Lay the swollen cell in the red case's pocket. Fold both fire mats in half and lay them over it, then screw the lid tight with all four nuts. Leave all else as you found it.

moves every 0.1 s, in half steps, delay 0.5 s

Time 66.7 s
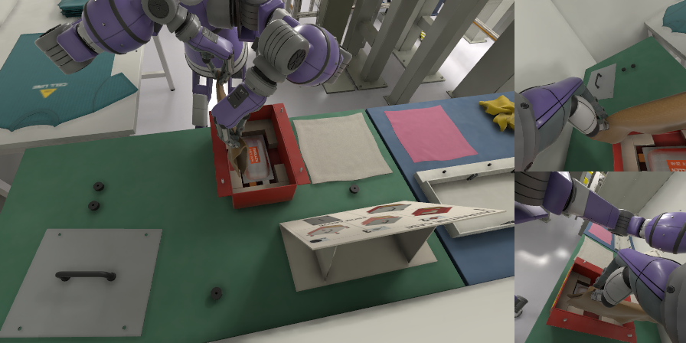C557 R478611401502600500600498500001t516531624i521548625m504545624r487547621e385592397 L488611345498600500587502550000t516471624i521457623m505459621r488453622e551601404

hold
hold
hold
R501510502 L500510500
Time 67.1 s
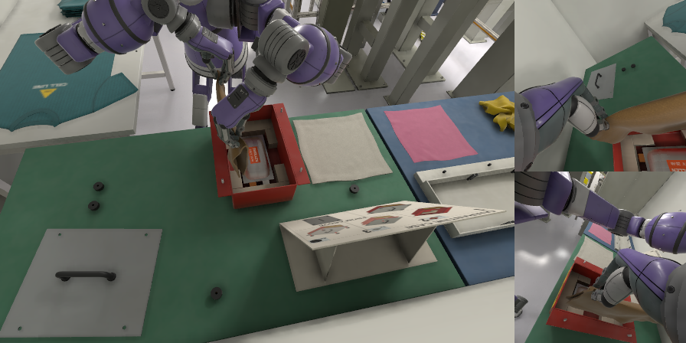C557 R478611401502600500600498500001t516531624i521548625m504545624r487547621e385592397 L488611345498600500587502550000t516471624i521457623m505459621r488453622e551601404

R501522502 L502522499
R501538502 L502540499499500498500
R501554502 L500554500
R501568502e492534503 L501568502
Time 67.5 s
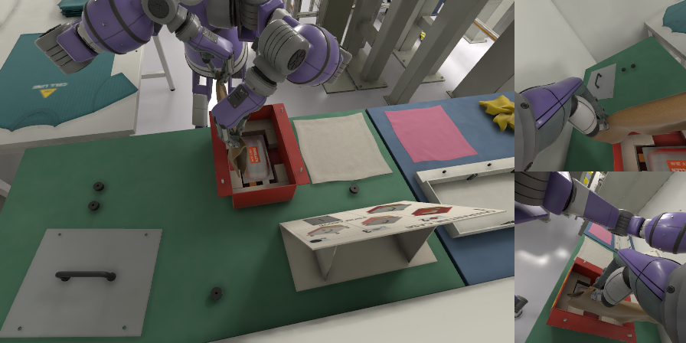C557 R478611401502600500600498500001t516531624i521548625m504545624r487547621e385592397 L488611345498600500587502550000t516471624i521457623m505459621r488453622e551601404

R502576503e491538505 L501576502498498501500
R506578505e495542504 L508580501
R514574505e504542502 L514574502
R525562506 L524562504
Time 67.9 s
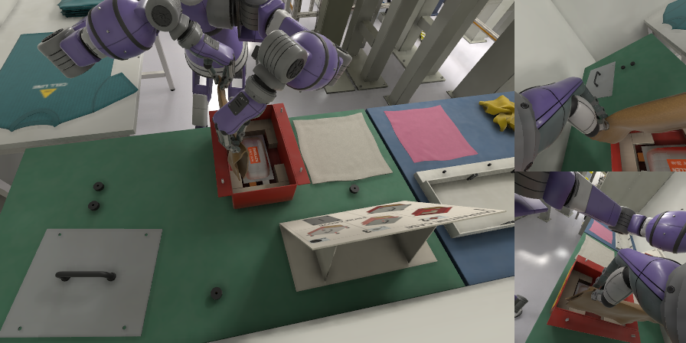C557 R479617401502600500600498500001t516531624i521548625m504545625r487547621e384595397 L488617345499600499587502550000t516471624i521457623m505459621r488453622e552603405

R533556507500500497500 L533556507500500497500
R542546508501500494500 L542548508501500494500
R547542509501500492500 L547544509501500492500
R547540509501500489500 L549540508501500489500
